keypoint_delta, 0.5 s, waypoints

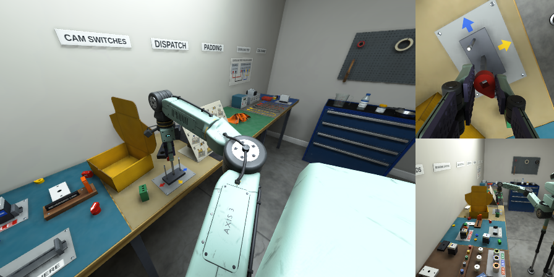R -167 382 515, 0 100 0, 36 0 -93, 24. Base. Camera 523, 0 50 87, 100 0 0

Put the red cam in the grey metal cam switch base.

R500545501502499496497499504
